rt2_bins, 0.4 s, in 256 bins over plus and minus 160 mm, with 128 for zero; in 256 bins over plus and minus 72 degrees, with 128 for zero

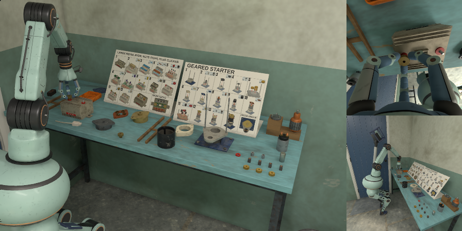R 404 206 96, 0 0 -100, -64 -77 0, 23, tips 0 -19 146, 17 8 146, -18 10 147. Base. Camera -837 -961 783, 81 38 -44, 43 -90 1

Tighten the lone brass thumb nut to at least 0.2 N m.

0 128 128 129 128 128 181 190 128 122 128 132 131 128 125 130 128 128 128 128
